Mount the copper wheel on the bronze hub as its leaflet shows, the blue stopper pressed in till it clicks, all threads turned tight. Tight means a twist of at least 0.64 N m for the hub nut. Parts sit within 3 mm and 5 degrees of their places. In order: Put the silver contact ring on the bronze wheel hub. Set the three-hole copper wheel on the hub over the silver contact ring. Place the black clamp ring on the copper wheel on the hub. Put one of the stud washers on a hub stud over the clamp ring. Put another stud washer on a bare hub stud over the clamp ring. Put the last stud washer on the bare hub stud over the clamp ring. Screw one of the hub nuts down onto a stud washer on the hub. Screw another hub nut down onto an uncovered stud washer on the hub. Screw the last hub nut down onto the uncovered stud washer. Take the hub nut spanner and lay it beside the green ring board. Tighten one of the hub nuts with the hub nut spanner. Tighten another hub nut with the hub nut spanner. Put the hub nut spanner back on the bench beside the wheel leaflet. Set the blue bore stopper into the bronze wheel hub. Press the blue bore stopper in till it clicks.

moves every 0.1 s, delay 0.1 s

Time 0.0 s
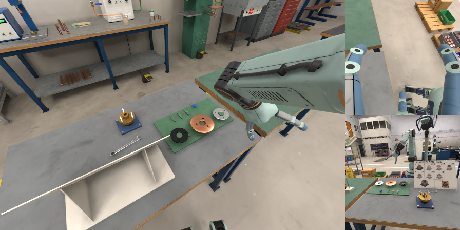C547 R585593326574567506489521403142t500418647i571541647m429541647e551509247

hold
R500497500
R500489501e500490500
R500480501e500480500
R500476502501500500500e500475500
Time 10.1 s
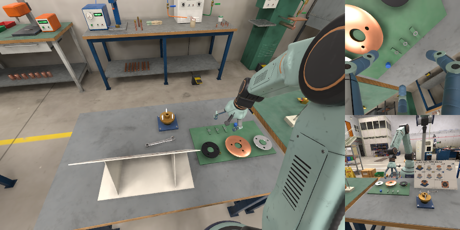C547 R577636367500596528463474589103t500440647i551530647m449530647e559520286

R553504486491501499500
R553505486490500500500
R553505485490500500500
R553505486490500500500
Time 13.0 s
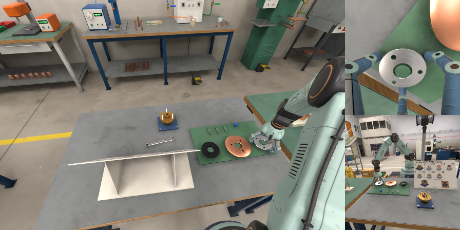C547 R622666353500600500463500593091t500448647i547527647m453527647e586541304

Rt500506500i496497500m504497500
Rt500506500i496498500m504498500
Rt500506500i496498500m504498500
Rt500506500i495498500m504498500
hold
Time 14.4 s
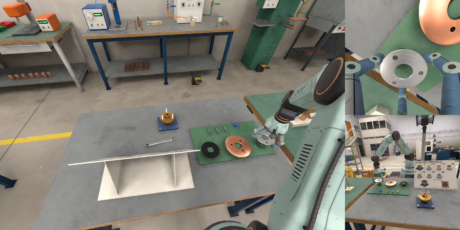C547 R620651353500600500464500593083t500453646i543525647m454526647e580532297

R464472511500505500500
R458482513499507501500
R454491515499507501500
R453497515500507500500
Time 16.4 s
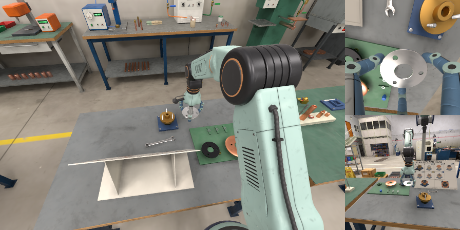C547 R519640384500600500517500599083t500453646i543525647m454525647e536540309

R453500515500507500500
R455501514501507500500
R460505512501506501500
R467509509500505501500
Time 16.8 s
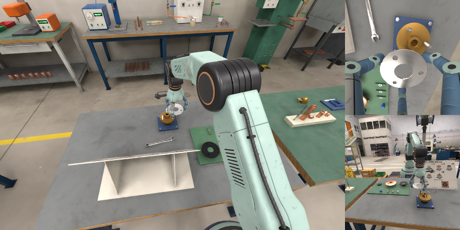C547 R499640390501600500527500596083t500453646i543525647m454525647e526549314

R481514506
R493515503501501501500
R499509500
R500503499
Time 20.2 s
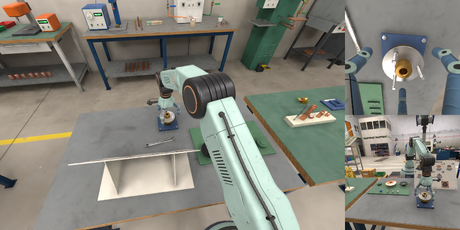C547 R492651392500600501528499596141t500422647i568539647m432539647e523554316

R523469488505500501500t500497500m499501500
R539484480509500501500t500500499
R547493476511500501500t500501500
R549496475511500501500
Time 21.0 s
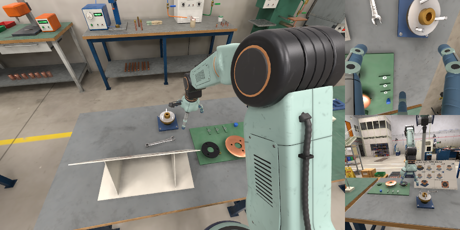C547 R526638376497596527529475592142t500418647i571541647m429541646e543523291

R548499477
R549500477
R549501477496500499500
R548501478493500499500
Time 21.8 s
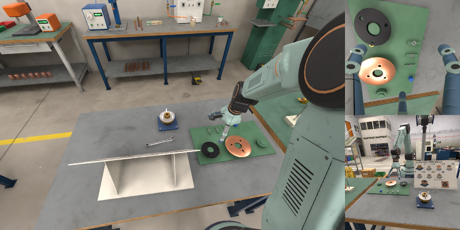C547 R565639357497598519528482594142t500418647i571541647m429541646e555518283

R544511481488500498500
R537517484490500498500
R523521490494500499500
R510521495497500499500
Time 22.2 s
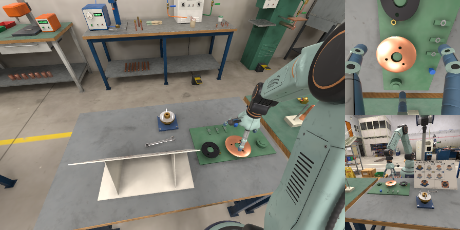C547 R585644348499600502528499596142t500418647i571541647m429541646e564522289

R502513498
R500504500
hold
hold
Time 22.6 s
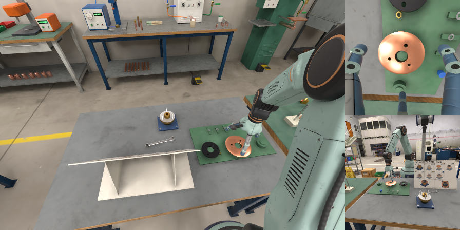C547 R587649347500600500528500596142t500418647i571541647m429541646e565524291

R500511500
R500522499
R499527498
R499526498
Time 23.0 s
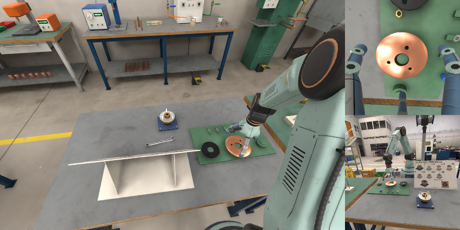C547 R587657347500600500528500596142t500418647i571541647m429541646e566527296

R500522499
R500517500
R500510500
hold
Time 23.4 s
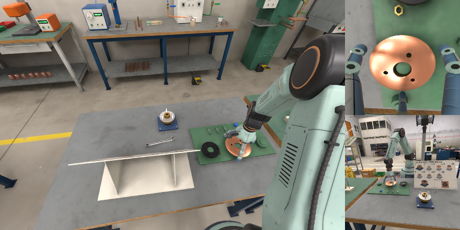C547 R587664347500600500528500596142t500418647i571541647m429541646e567531300

hold
hold
Rt500512500i490494500m511494500
hold
Rt500510499i491494499m510494499
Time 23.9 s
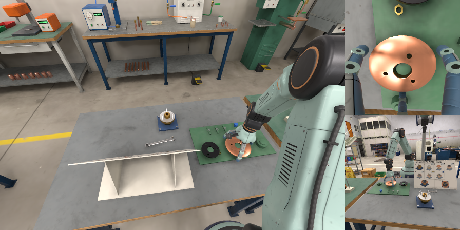C547 R587664347500600500528500596128t500428647i563536647m438536647e567531300

Rt500506499i491495499m509495499
Rt500501502i492495502m509495502
Rt500517504i472484502m528483502
Rt500534502i454474496m547473496
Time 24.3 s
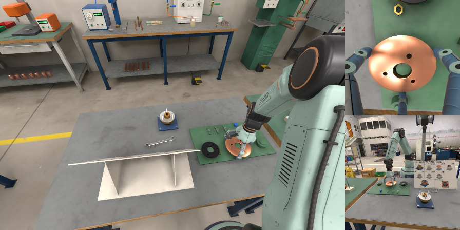C547 R587664347500600500528500596123t500430648i560534647m440534647e567531300

Rt500539499i449471492m552471492
hold
Ri449471492m551471492
hold
Rm551470492
hold
R500494500
R500485500
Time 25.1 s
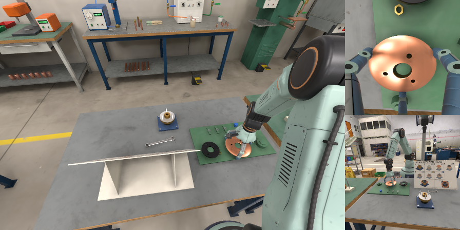C547 R587664346500600499528501596121t500431648i559534647m441534647e567531300

R498472501
R495460502501499500500
R488453506500497500500
R479454511500495500500
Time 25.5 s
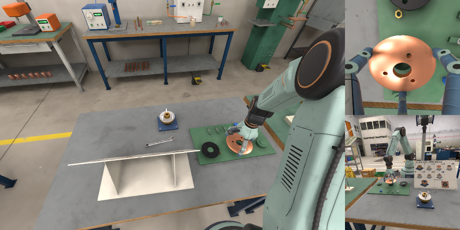C547 R585652347500600500527500596121t500431648i559534647m441534647e563524292

R469465515500493500500
R461478519500491500500
R458487521499490500500
R456493522500489500500
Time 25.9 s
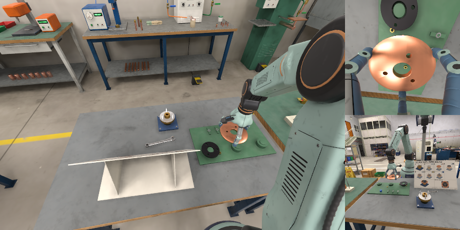C547 R571640354500600500516500599121t500431648i559534647m441534647e556522290

R456497522500489501500
R456497521500489501500
R456497521501489500500
R456497522501489500500
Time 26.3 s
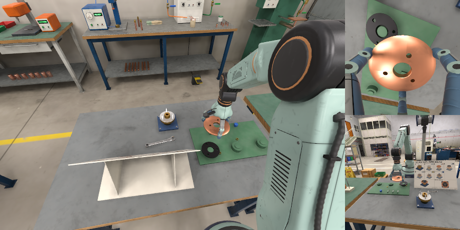C547 R554640363500600499501501600121t500431648i559534647m441534647e551525294

R456497522500490501500
R456496521500490501500
R456496521500489501500
R455496522501489501500
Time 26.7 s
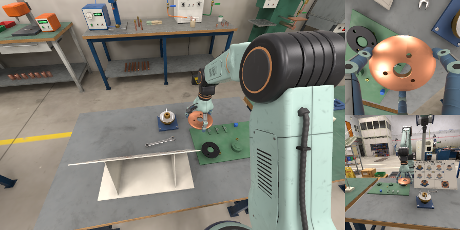C547 R532640373501600499483501599121t500431648i559534647m441534647e541532302

R456497521501490500500
R456497521500489500500
R456496521500489501500
R456496521501490501500
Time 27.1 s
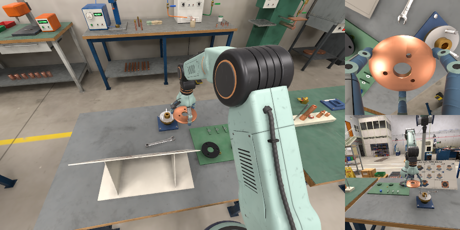C547 R513640383501600499467501594121t500431648i559534647m441534647e533541309

R458497520501490500500
R462499519500490500500
R472502514500493501500
R485508507501497501500
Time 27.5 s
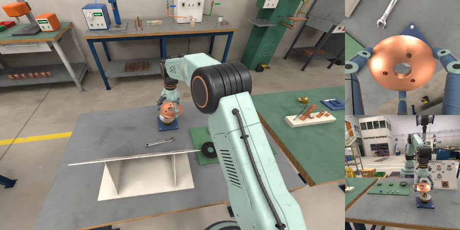C547 R495641391501600499453502589121t500431648i559534647m441534647e524553315

R495508502501499501500
R499502500
hold
R501496499
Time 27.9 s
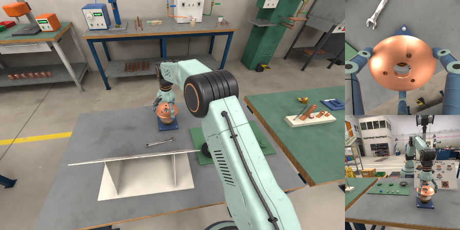C547 R492644393500600499452501588121t500431648i559534647m441534647e523555316

hold
R501498499501500500500
R501500499
R501501499501500500500
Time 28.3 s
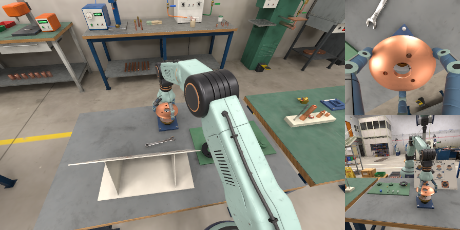C547 R493645393500600500452500588121t500431648i559534647m441534647e523554316

R501502500
R500502500t500536499i449470491m551469491
R500502499
R500503499
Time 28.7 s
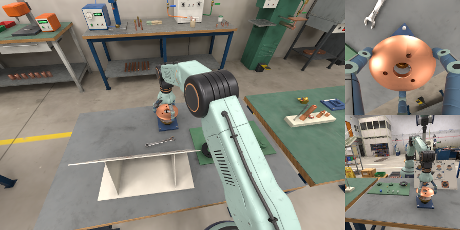C547 R493648393500600500452500588121t500431648i559534647m441534647e523555317

R500505499
R501507499
R501508499
R500508500
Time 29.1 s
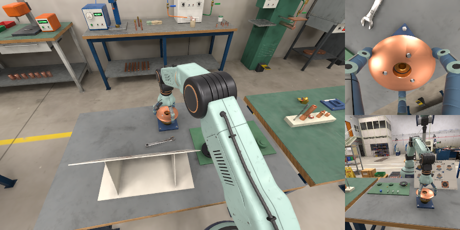C547 R493652393500600501452500588121t500430648i559533647m441533647e523557318

R500507499
R500504499
hold
hold
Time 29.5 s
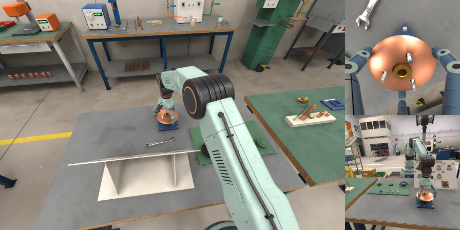C547 R493656393500600500452500588121t500430648i559533647m441533647e522559318

R500501500t500528502i461478497m540477497
Rt500510502i487492502m514492502
Rt500499500i501501500m499501500
Rt500497500i503502500m497502500
Rt500496500i504503500m496502500
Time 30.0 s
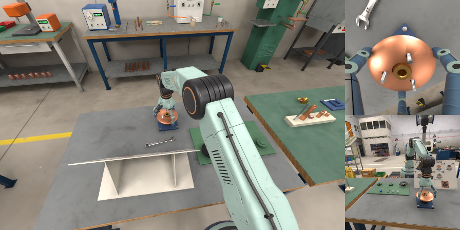C547 R493656393500600500452500588125t500428648i561534647m439534647e522559319

Rt500491499i509506500m491506500
Ri507505500m493505500
Rt500496499
hold
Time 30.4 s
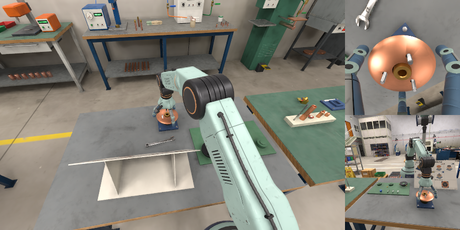C547 R493656393500600501452500588142t500419647i570540647m430540647e522559319

Rt500501500
hold
hold
R500490500t500506500i496498500m504498500
R501478499t500512500i491495500m509495500
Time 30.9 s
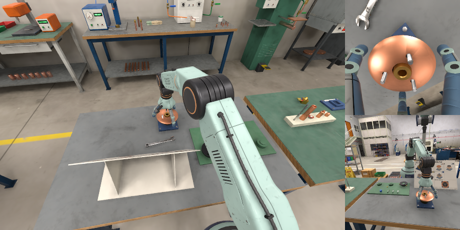C547 R493655393500600501452500588142t500421647i569540647m431540647e522558318

R502466498501500500500i491495499m509495499
R506461494503500501500t500508500i492495499m508495499
R518471483507500502500t500506499i492495499m509495499
R531485471511500503500t500505500i496498500m504498500
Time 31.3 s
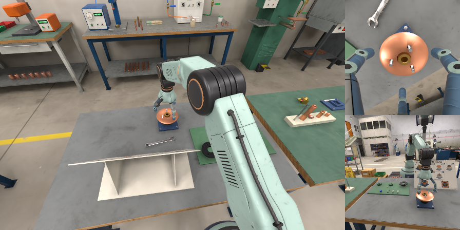C547 R497641389499600507452494588116t500434647i557533647m443533647e527545311

R538493464514499503500t500505500i496498500m504498500
R539495463514499503500t500499501i493496501m507496501
R538497463511500503500t500512501i477487499m523487499
R538499464508500502500t500502500i499500500m501500500
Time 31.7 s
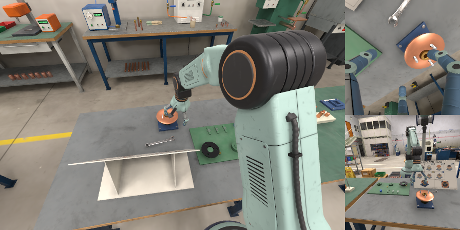C547 R513638375493596527452473584098t500438648i548528647m453527647e538525293

R538500465t500513499i488493499m512493499
R538501465498500499500t500496499i511506500m489506500
R538501466493500498500
R537502467489500497500
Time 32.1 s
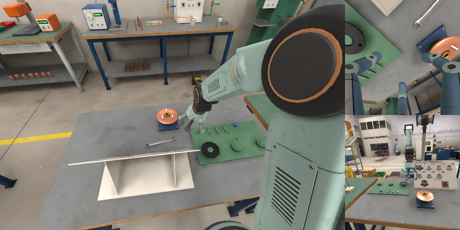C547 R530638359493596527452474584096t500442647i548528647m452528647e545518281

R537503467486501496500
R536506468484501496500t500499500
R532514472485500496500t500499500
R526522477488500497500
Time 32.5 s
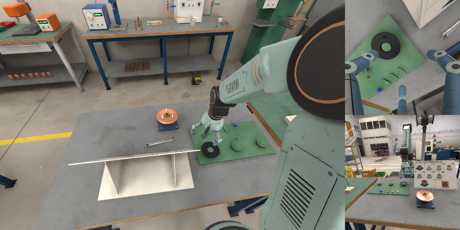C547 R545642345498600507452493587104t500439647i552530647m448530647e549517281

R516523487493500498500
R507520495497500499500
R501512498
hold
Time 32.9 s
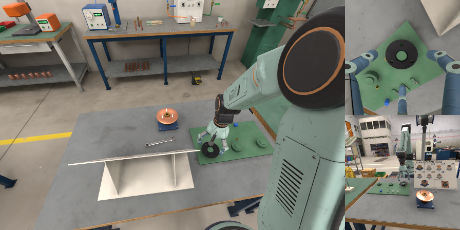C547 R549650341499600500452499588105t500439647i552530647m448530647e550520286

R500500500
hold
R500502500
R500511500
R501520500
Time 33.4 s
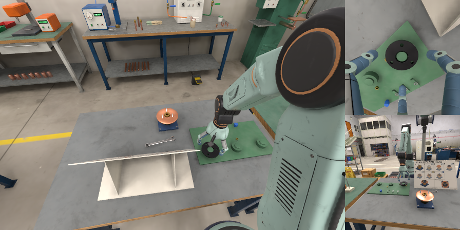C547 R549651341500600501452499588105t500439647i552530647m448530647e550521288

R501523500
R501522500
R500519500
R500516500
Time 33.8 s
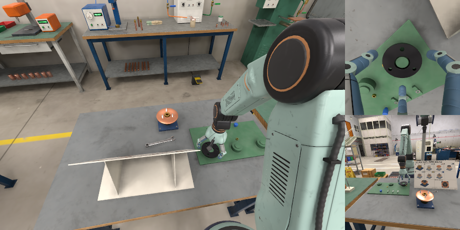C547 R550660341500600500452500588105t500439647i552530647m448530647e550525295

R500509499
hold
R500500500
hold
